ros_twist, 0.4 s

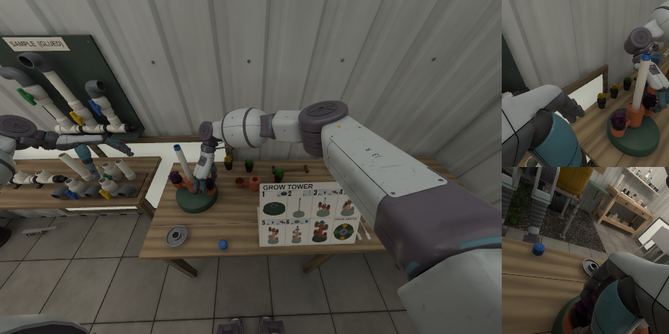R 602 178 132, 0 0 -100, -86 51 0, 46, tips 21 23 153, 30 89 155, 6 91 154. L 613 539 282, -21 -37 -90, -87 50 0, 119, tips 22 14 152, 30 -130 154, 6 -130 154. Base. Camera 133 -3 785, 66 -2 -75, -4 -100 0

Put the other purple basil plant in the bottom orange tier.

right_twist: {linear: {x: 0.000, y: -0.006, z: 0.071}, angular: {x: 0.07, y: -0.05, z: 0.05}}
right_gripper: {position: 0.064}
right_thumb: {thumb_x: 0.000, thumb_y: -0.024, thumb_z: 0.000}
right_index: {index_x: 0.000, index_y: 0.029, index_z: 0.000}
right_middle: {middle_x: 0.000, middle_y: 0.026, middle_z: 0.001}
left_twist: {linear: {x: 0.000, y: 0.000, z: 0.000}, angular: {x: 0.00, y: 0.00, z: 0.00}}
left_gripper: {position: 0.119}
left_thumb: {thumb_x: 0.000, thumb_y: 0.000, thumb_z: 0.000}
left_index: {index_x: 0.000, index_y: 0.000, index_z: 0.000}
left_middle: {middle_x: 0.000, middle_y: 0.000, middle_z: 0.000}
cmd_vel: {linear: {x: 0.000, y: 0.000}, angular: {z: 0.000}}
